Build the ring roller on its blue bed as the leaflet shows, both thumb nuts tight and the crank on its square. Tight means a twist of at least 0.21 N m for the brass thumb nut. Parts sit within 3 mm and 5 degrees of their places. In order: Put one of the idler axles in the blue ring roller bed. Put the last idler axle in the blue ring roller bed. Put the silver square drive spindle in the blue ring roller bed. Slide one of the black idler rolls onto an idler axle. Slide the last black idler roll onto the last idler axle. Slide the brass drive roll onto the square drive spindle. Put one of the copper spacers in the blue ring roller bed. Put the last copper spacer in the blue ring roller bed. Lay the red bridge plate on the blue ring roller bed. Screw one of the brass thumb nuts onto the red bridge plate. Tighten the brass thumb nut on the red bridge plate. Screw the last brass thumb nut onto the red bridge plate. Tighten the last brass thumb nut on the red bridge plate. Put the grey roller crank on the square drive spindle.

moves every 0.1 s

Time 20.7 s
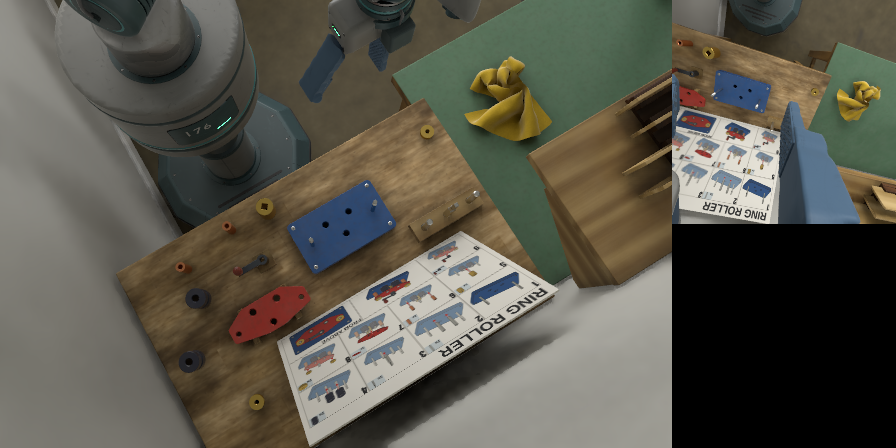C580 R515666340500600501586500552090e431574374

R498499500
R498498501
hold
Re499505500
hold
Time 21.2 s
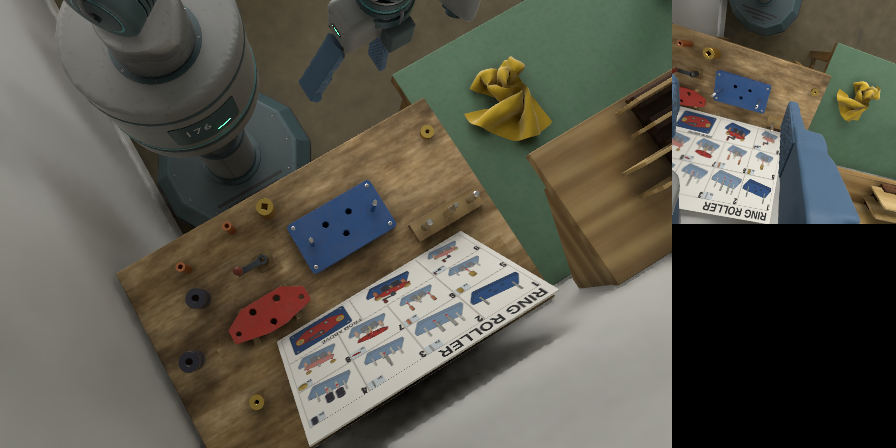C580 R515666340500600501586500552090e431575374

Re498510501
Re498512501
Re498514501
Re498514501
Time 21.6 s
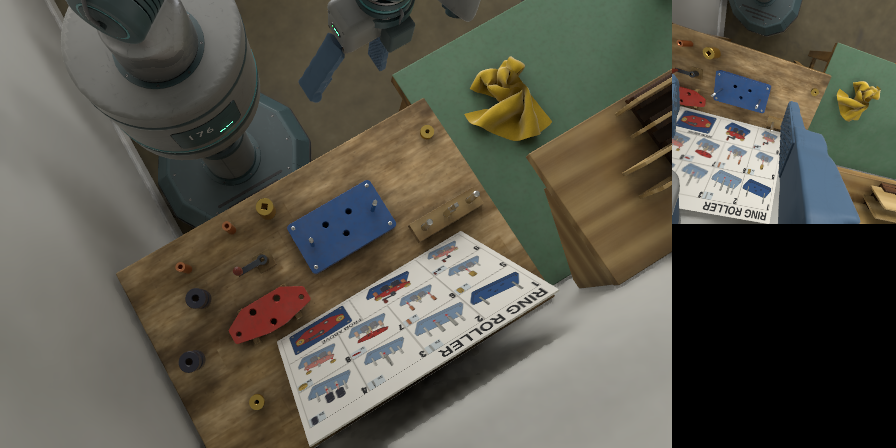C580 R515666340500600501586500552090e430580375

Re498516501
Re498517501
R498498500e498519501
Re498520501
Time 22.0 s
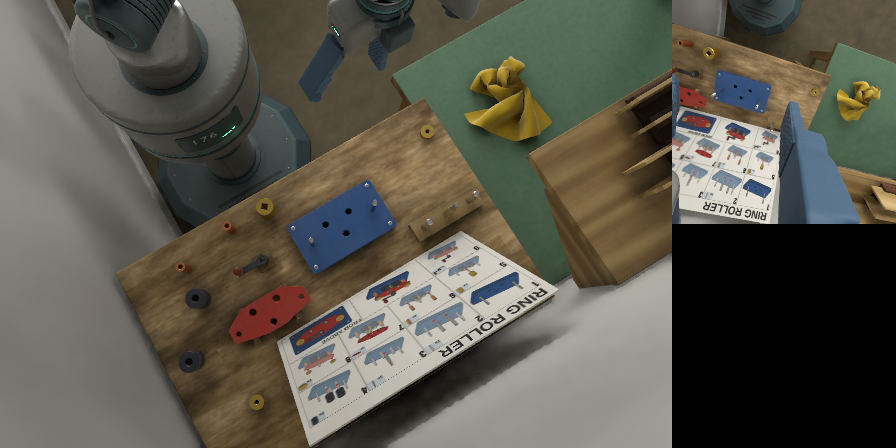C580 R515666340500600501586500552090e429587375

Re498521501
Re499521500
Re500521500
Re500521500
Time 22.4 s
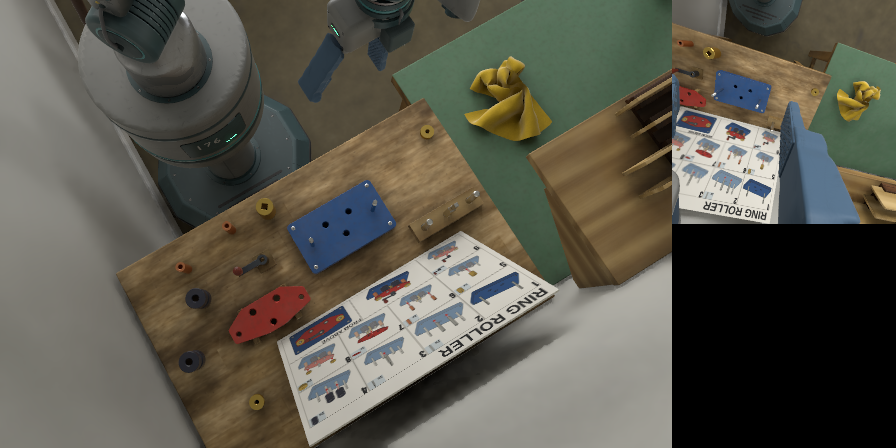C580 R515666340500600501586500552090e428596375

Re500521500
R498499501e501521500
Re501521500
Re502521499
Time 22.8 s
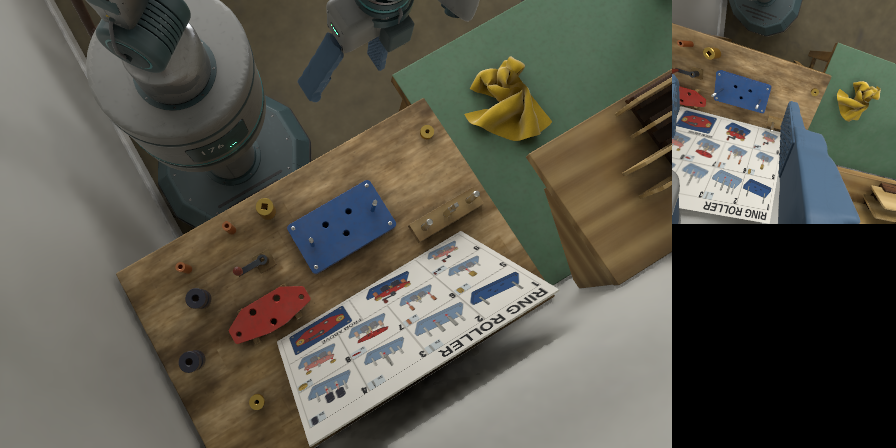C580 R515666340500600501586500552090e428605375

Re502521499
Re503521499
Re503521499
Re503521499
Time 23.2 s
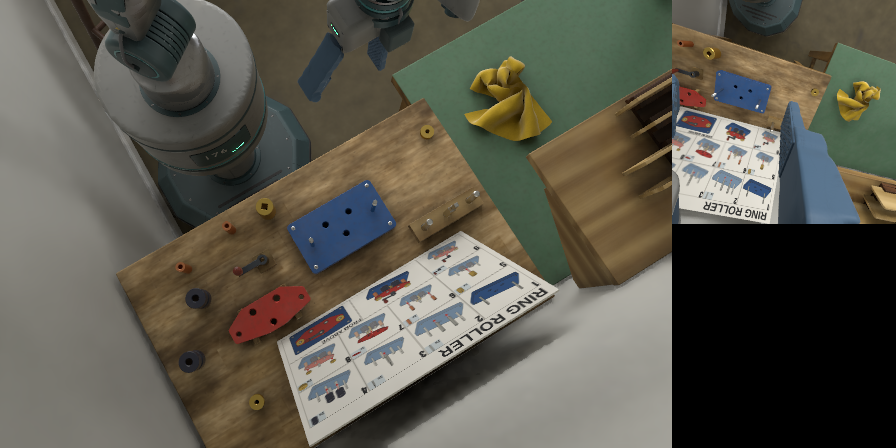C580 R515666340500600501586500552090e429614375

Re504521498
R498500501e504520498
Re504516498
Re503512499
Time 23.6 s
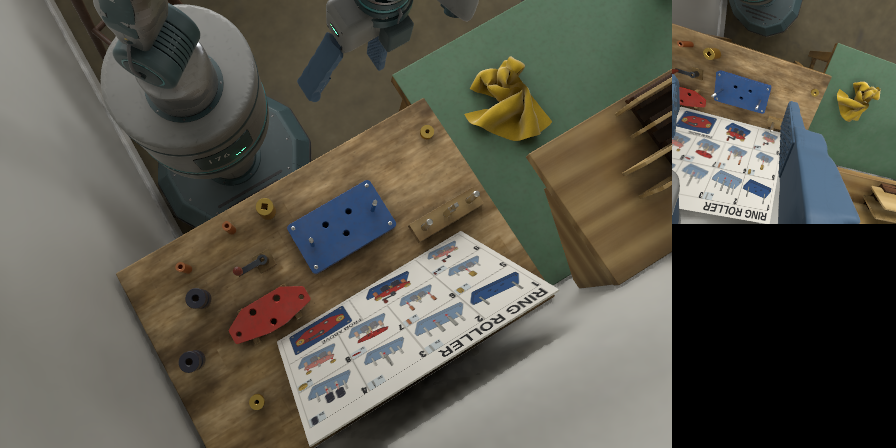C580 R515666340500600501585500552090e430622375

Re503509499
hold
R498500500e502505499
Re501504499
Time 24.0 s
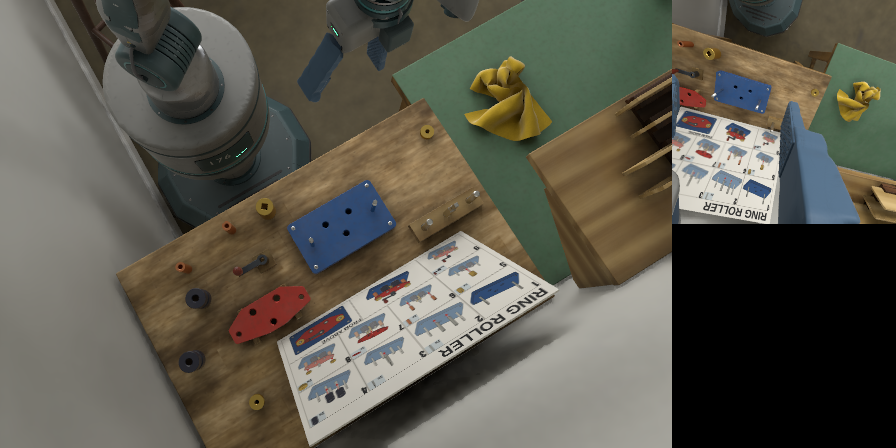C580 R515666340500600501585500552090e431625374

hold
hold
hold
R503507495498500499460
R508517489496499498460
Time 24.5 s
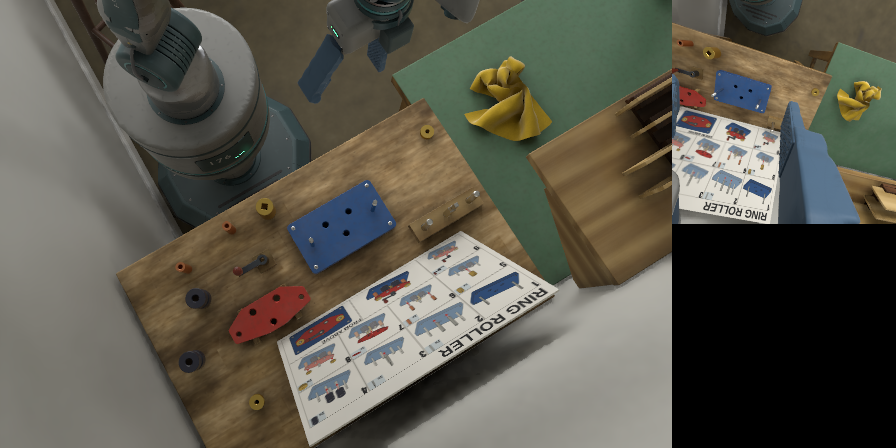C580 R516667339500600500585500552090e431625374

R513529483495498496460
R516537478493497495460
R518541475492497494467
R520543474491497494500
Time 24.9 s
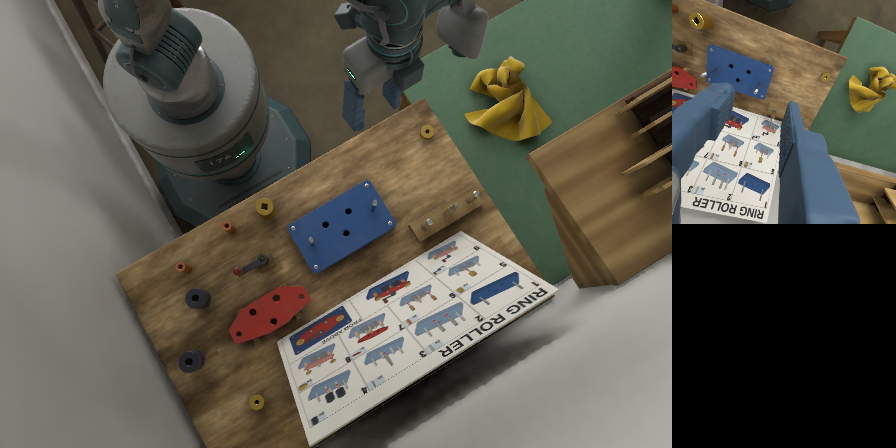C580 R523682330506599491583500555050e432626373

R521544473491497494500
R521544473491496494500
R521544473491496493500
R521544473491497493500
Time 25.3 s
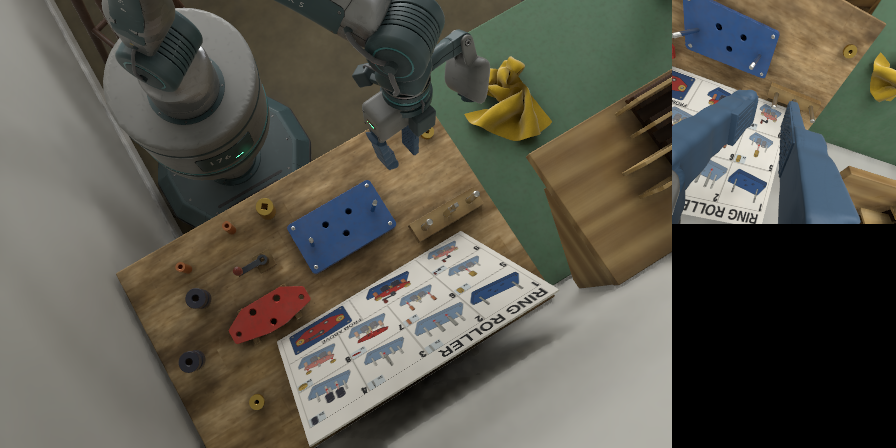C580 R532702318515597480581500559028e437626371

R521544473491497493500
R521543473491497493500
R520541475492497492500
R518538477492497493500
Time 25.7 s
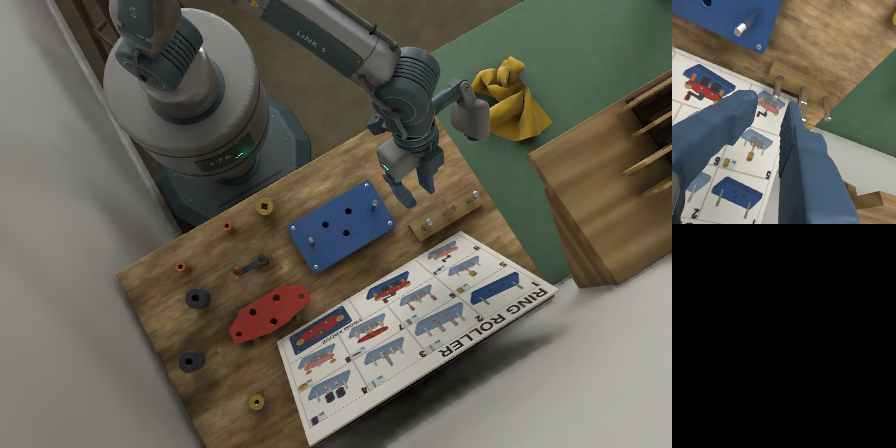C580 R542721307525592470578500563028e445629366

R513529482494497495500
R509519488496498496500
R504509494
hold
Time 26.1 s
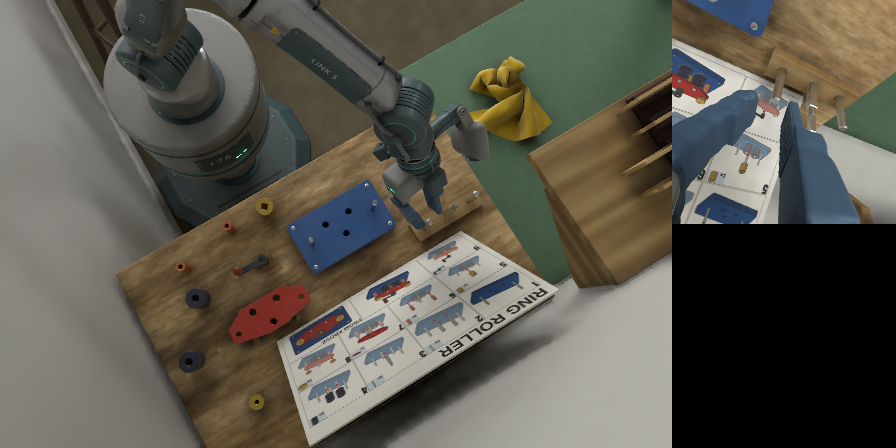C580 R546731301530589465576500565028e451631363

R499498501499500499500
hold
hold
R499499500
hold
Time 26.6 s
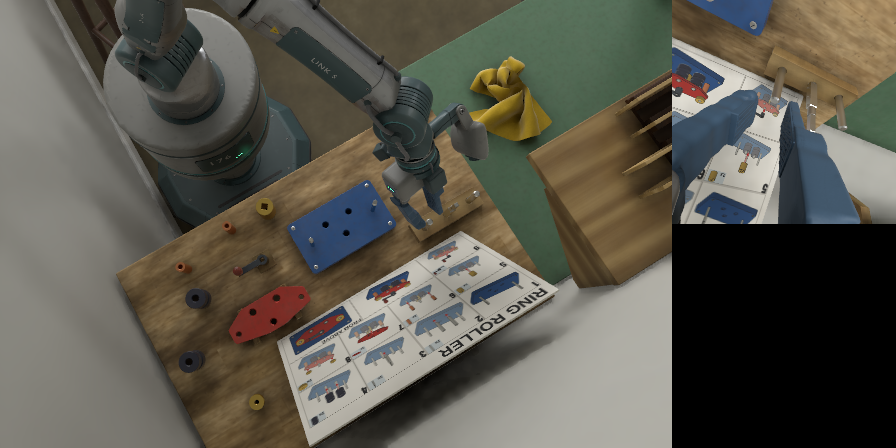C580 R546731301531588464576500565028e450631363

R498498500
hold
R498498500
R498498500
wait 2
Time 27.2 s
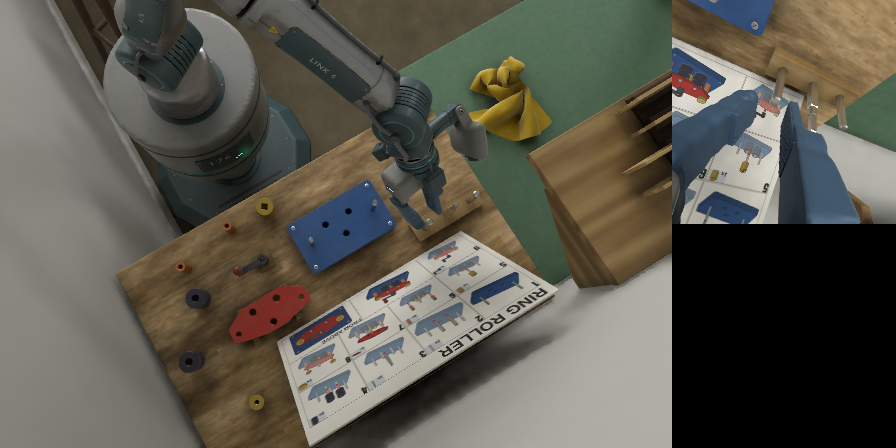C580 R546730301531588464576500565028e450631363

R500509498
R502520495
R503527493
R502526493
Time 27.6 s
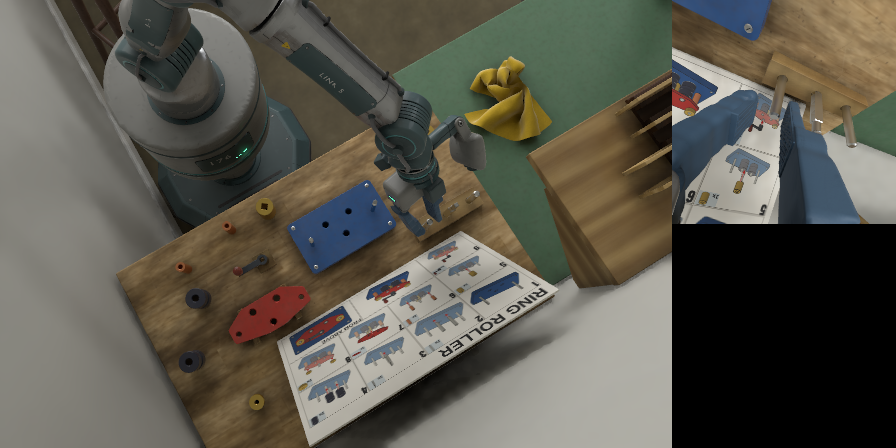C580 R547739298531588464576500565028e454633361

R500522494500499500500
R500516495
R499508498
R499501500
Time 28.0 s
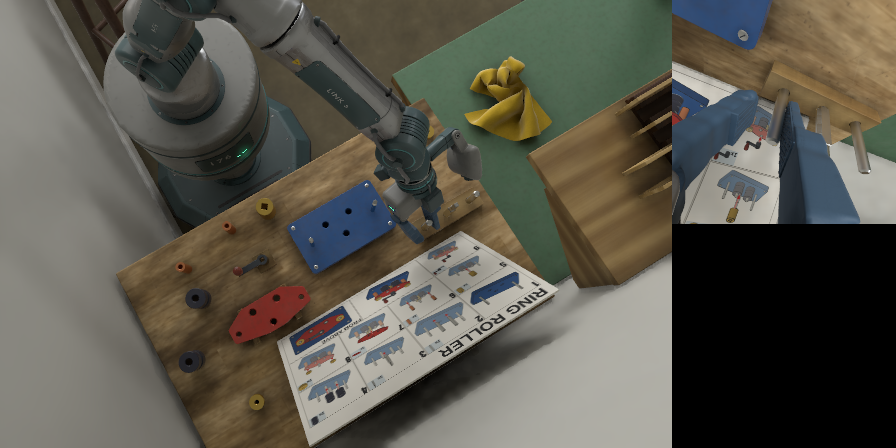C580 R547746297531588465576500565028e458635358

hold
R499498500500500500472
hold
hold
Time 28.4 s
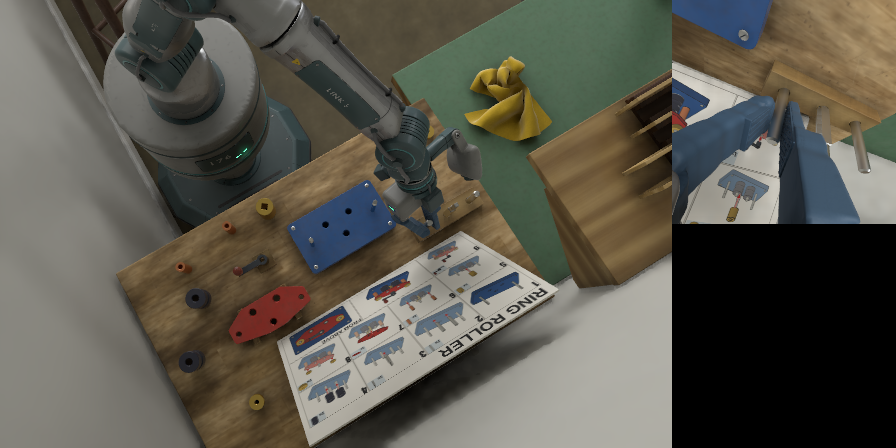C580 R547746297531588465576500565011e458635358

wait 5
R499498501
hold
hold
R498498501
hold
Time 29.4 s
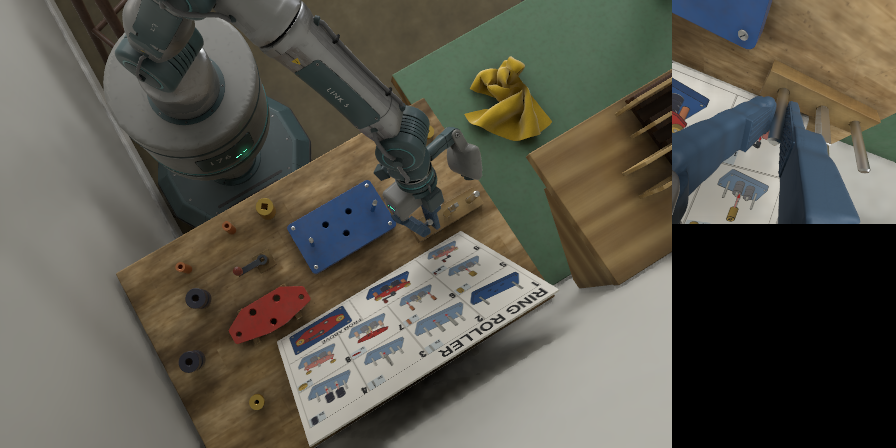C580 R547746297531588465576500565010e458635358

R498497501
R498490501
R498481501
R498473501
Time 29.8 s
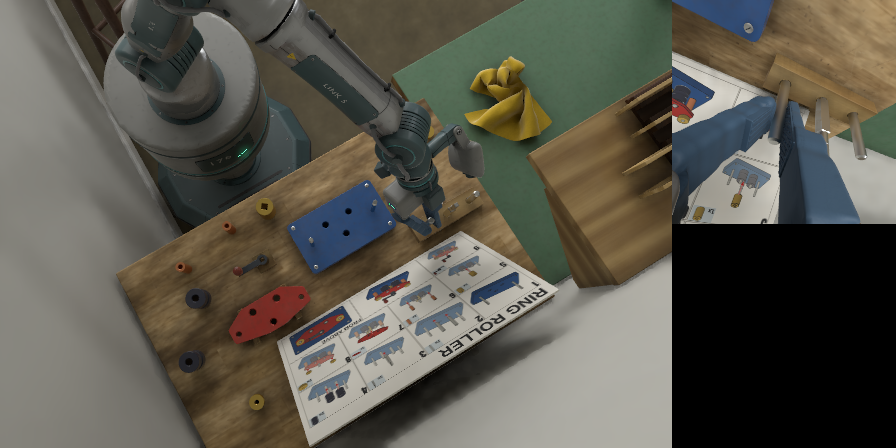C580 R547741297531588465576500565010e456634359

R497468501
R490463502
R480460504
R466465507
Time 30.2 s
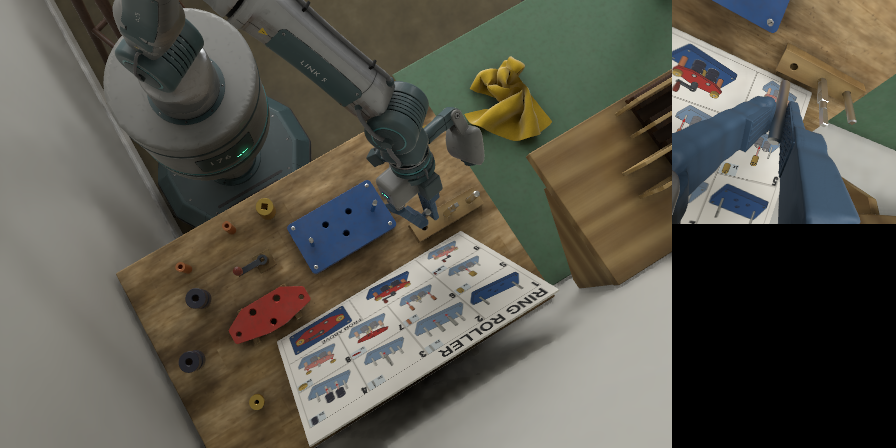C580 R542725298531588465576499565010e448630363

R456473509
R451480510
R450484510500501501500
R450492510
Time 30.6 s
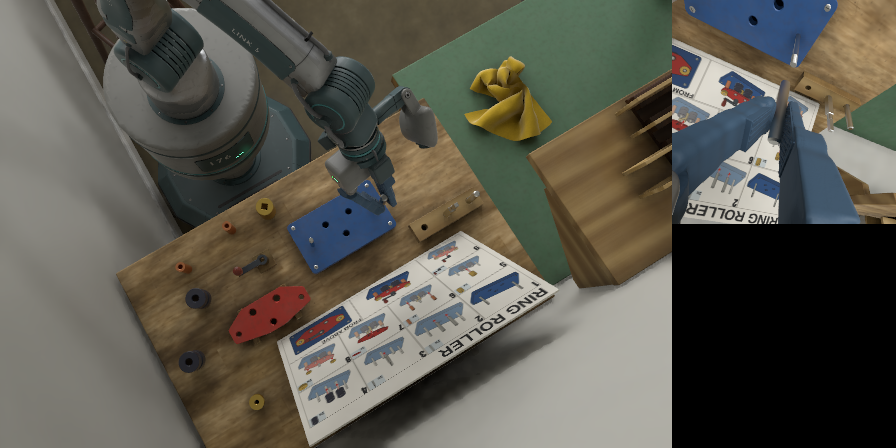C580 R522717302531588464576499565010e429625372

R453503510
R468522506
R485538503
R496540501
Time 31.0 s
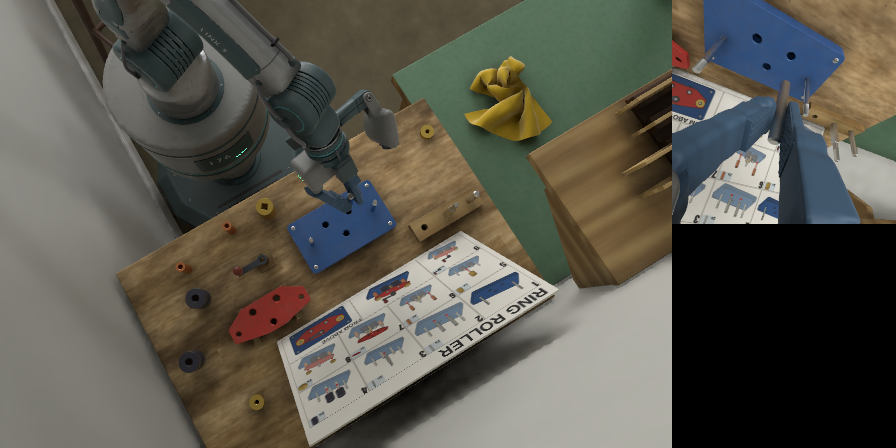C580 R510729305530588464576500565010e423625376

R498532501
R498523501
R499516501
R499508501
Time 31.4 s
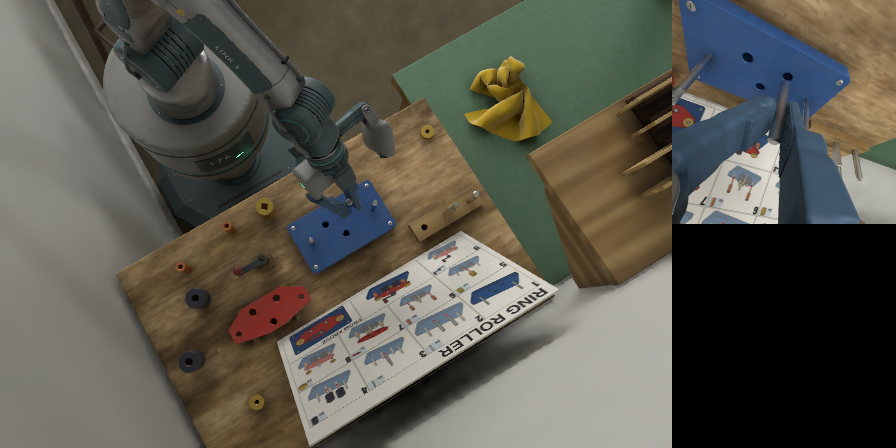C580 R510738305530588464576500565010e428625373

hold
hold
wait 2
R499500500
R499502500500499499500
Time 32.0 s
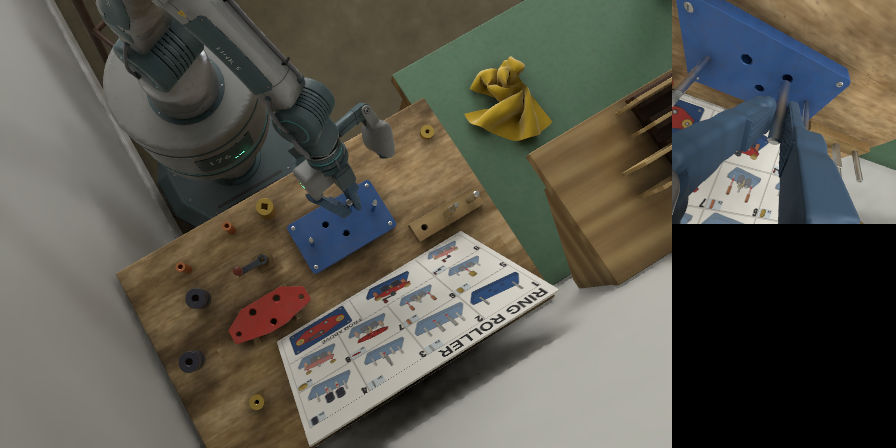C580 R510739305530588464576500565010e428625373

R499503501
R499504501
R499504501
R499505501
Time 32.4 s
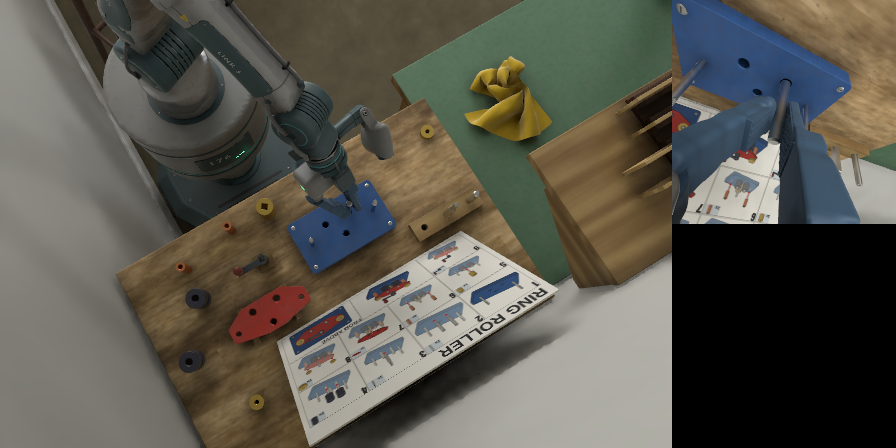C580 R510741305531588465576499565010e429625372

R499505501
R499504500
R499504500
R499504501
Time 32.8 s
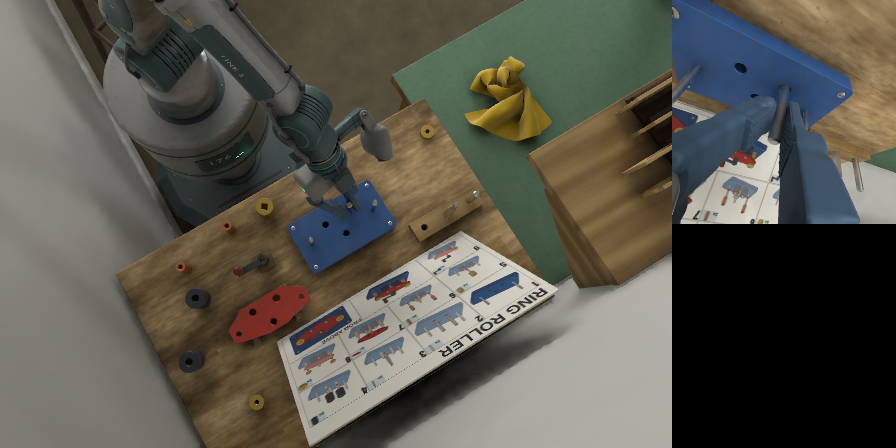C580 R510744305531588465576499565010e431626371

R499505501
R499504501500500500511
hold
hold
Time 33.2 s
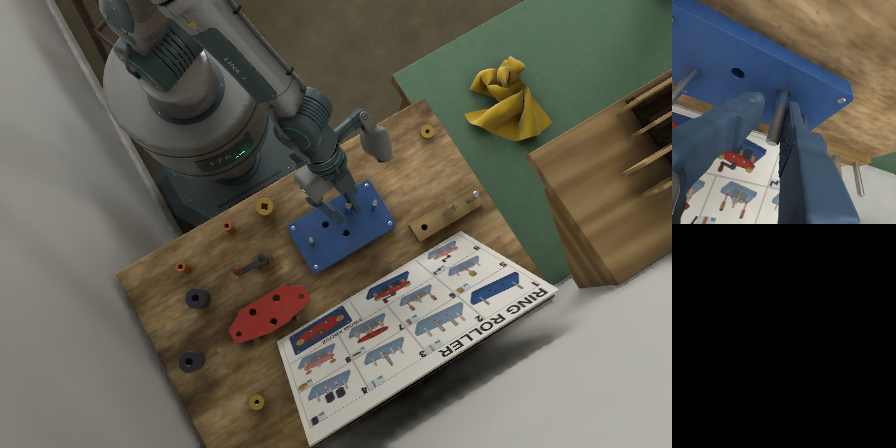C580 R510745305531588465576499565022e432626370

R499499500
hold
hold
hold
R500489501
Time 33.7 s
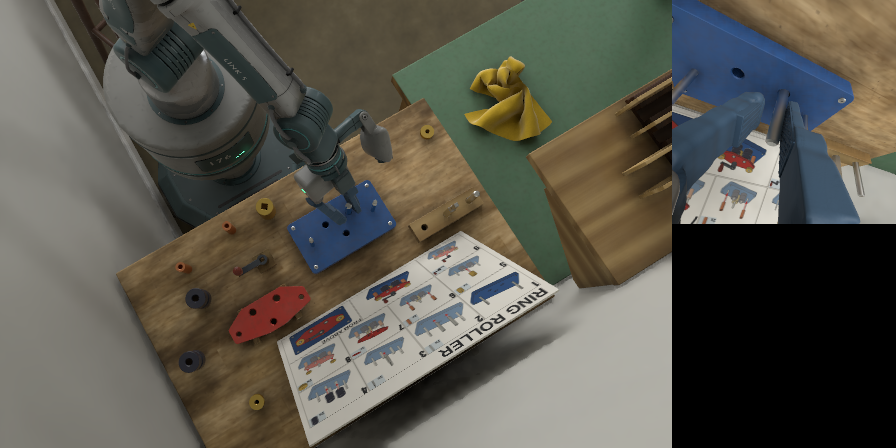C580 R510745305531588465576499565022e432626370

R500479502
R499470502
R502465501500499500500
R516463502501490501500
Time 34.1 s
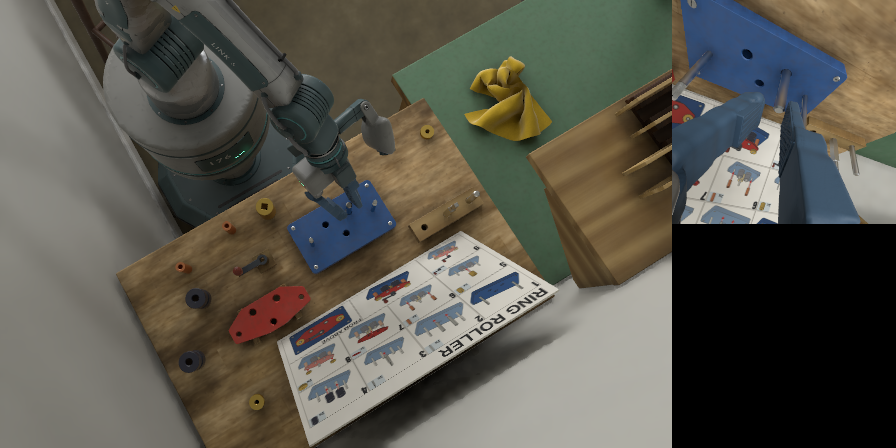C580 R511734305532588465575499566022e426625374

R532466505501479501506
R546478506501470502500
R554489508501465502500
R558496508501463501500
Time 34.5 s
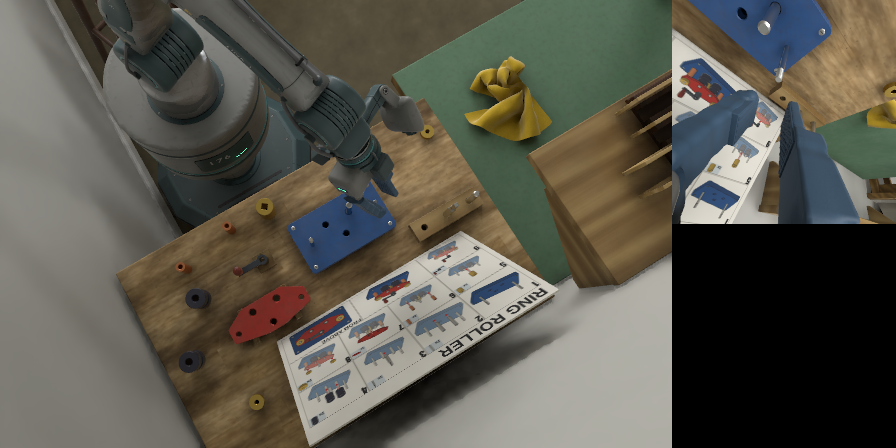C580 R529724307540590480544500590028e433626370

R557497508501462501500
R556496508501462501500
R555498508500463501500
R549505507500467500500
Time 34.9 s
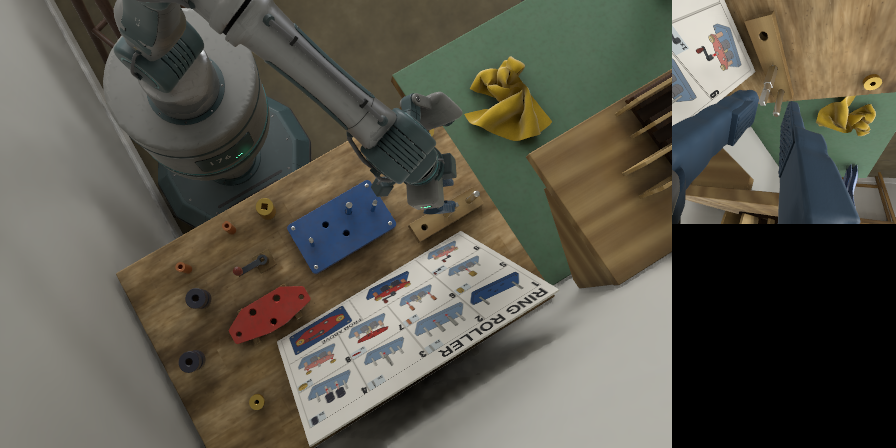C580 R553723310542591504490500600028e452632357

R540513506500473500500
R522518503500485500500
R506519501
R498511501500499499500
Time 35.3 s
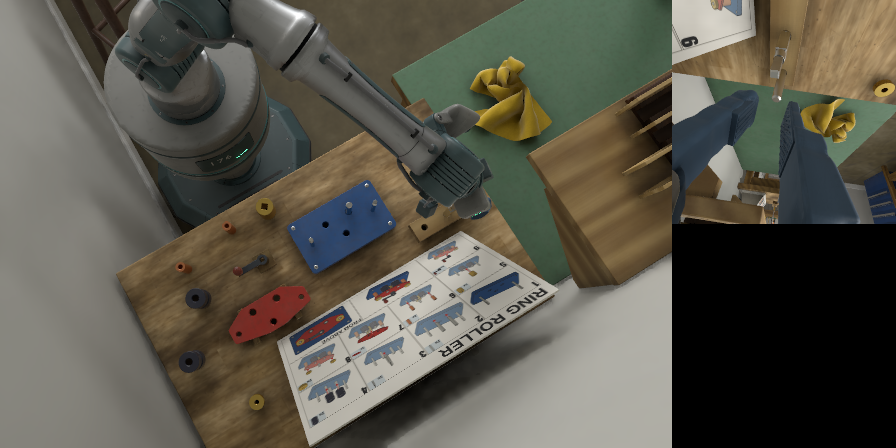C580 R565730312539591515466499594028e463639351

R498503500500500499500
hold
hold
R501509501
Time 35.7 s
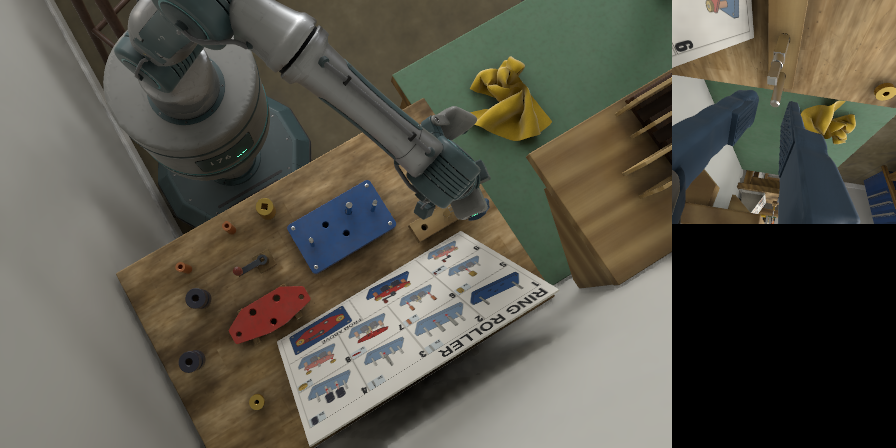C580 R564731312539591515465500594028e464639351

R504519501
R506524501
R506523501
R505519500
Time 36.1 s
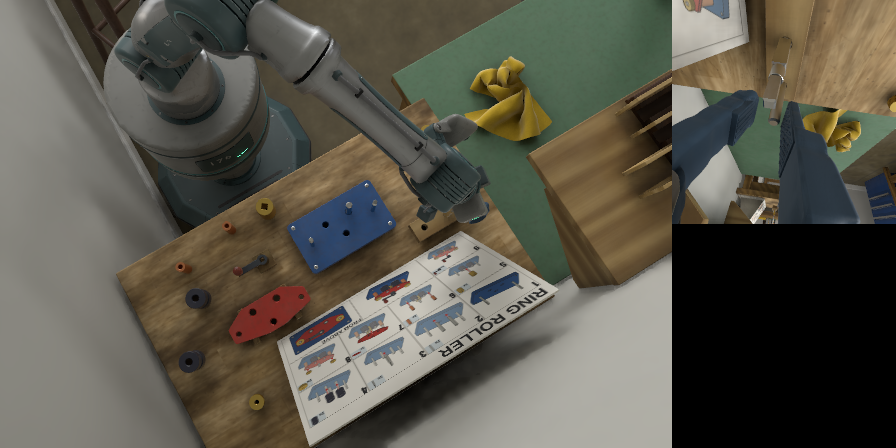C580 R567741312539591515466499594028e468642349

R504514499
R501507499
hold
hold
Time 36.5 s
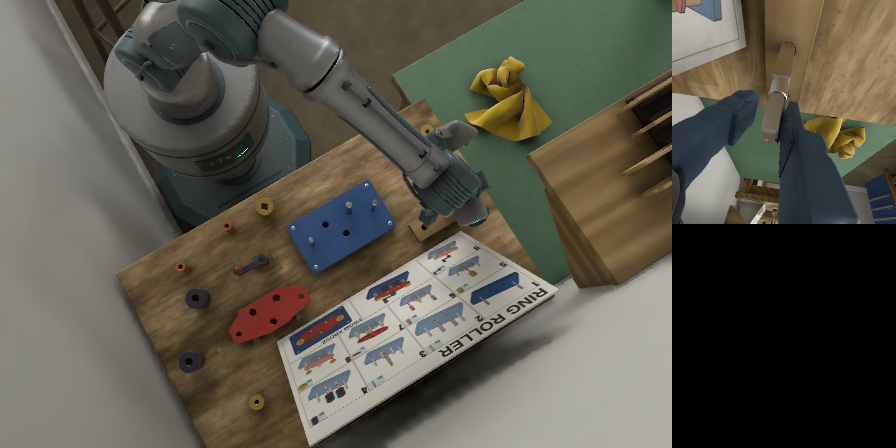C580 R568745312539591515466499594028e470644347

R499497501500500499472
hold
R499498500
hold
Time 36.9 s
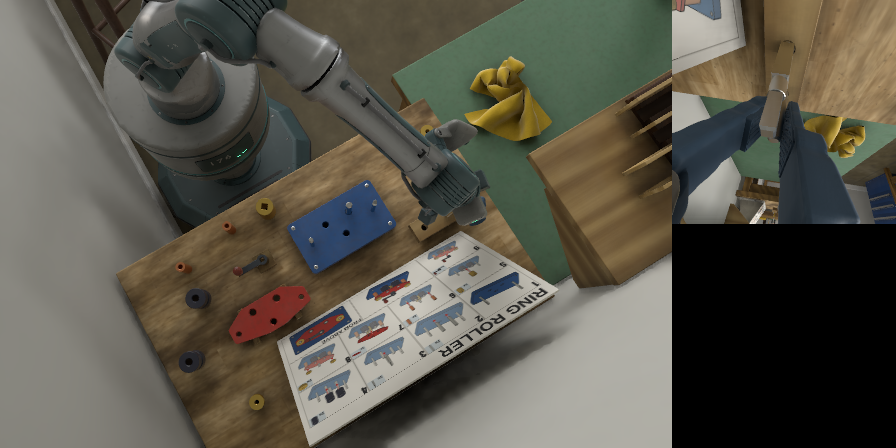C580 R568745312540591515466500594011e470644347

hold
hold
R499490500
R498479500
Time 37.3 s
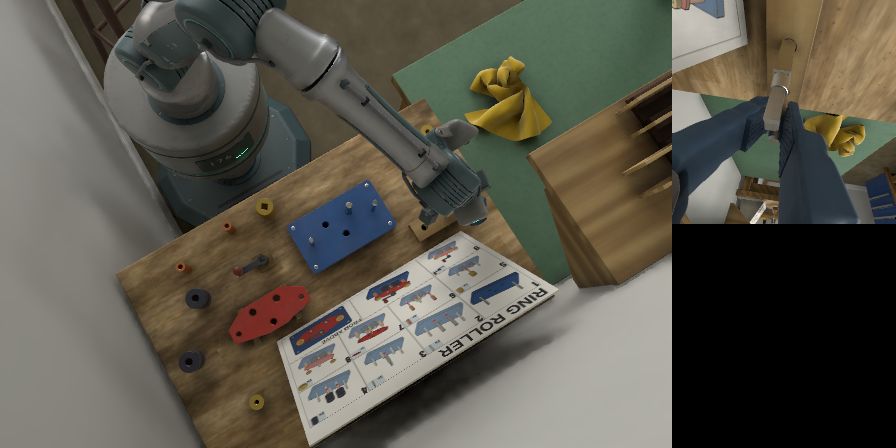C580 R569743312540591515466500594010e470644348

R498468500
R498462500
R496453500500502500500
R490448499500505500500
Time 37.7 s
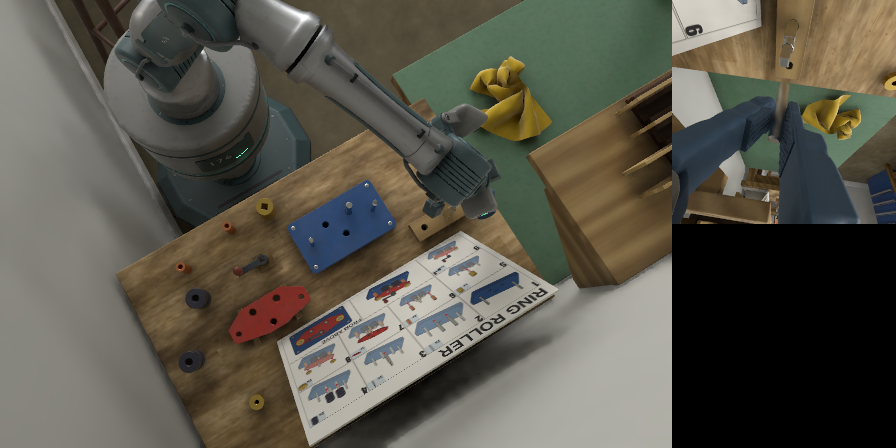C580 R568726311540590514468500595010e465640350

R474457495500516500500
R458473491500527500500
R447488489500534500500
R443497488500537500500
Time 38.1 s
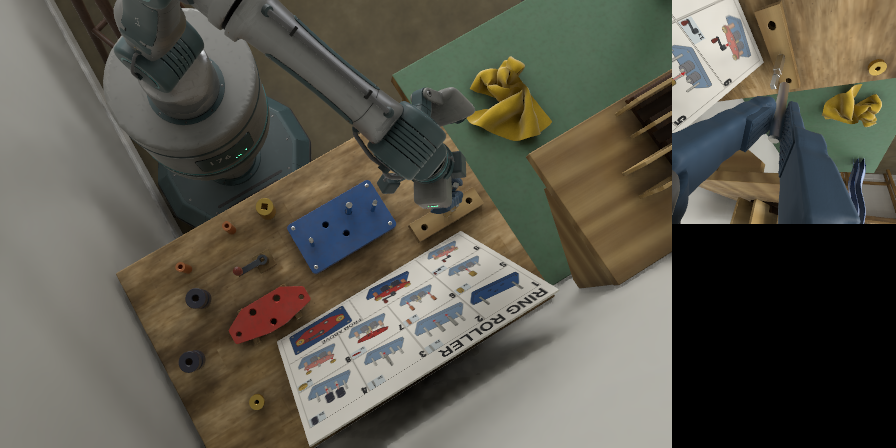C580 R550716307543590497508499600010e449631359

R442503488500538500500
R441503488500538501500
R440503487500538501500
R440503487500538501500
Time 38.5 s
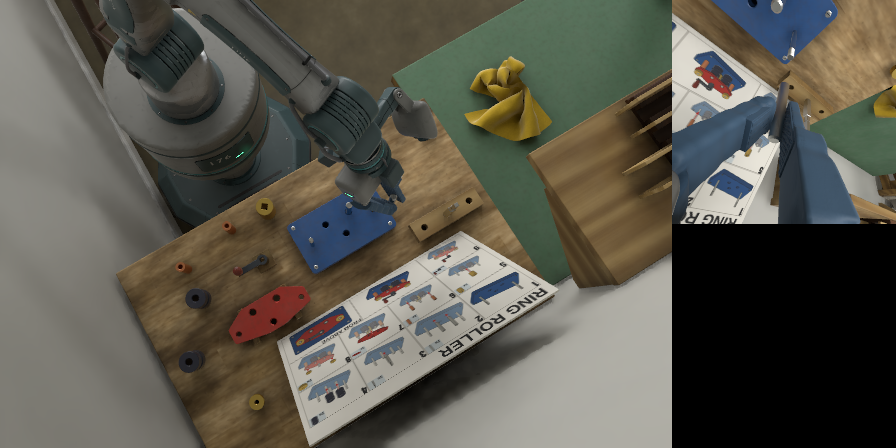C580 R525718302535590476560498580010e432626370

R440504488499538501500
R442506489499537501500
R450518490499531501500
R461531492500524501500
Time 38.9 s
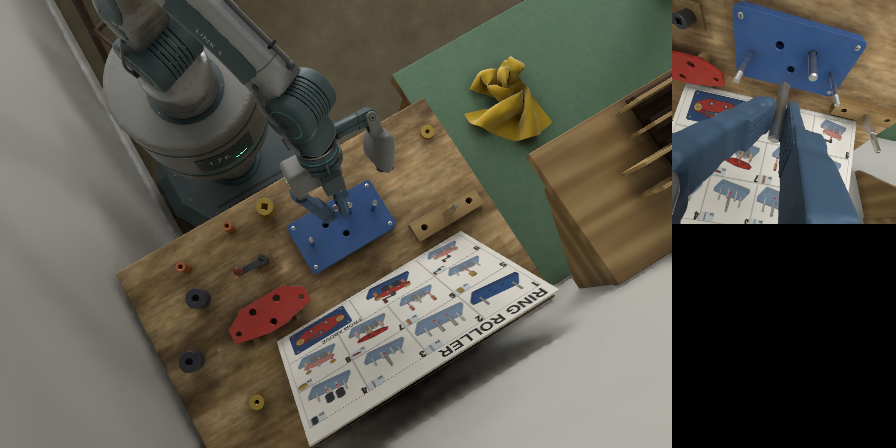C580 R502724298519590462591499542010e423625376

R478537496500514501500
R492535499
R499528501
R500520501
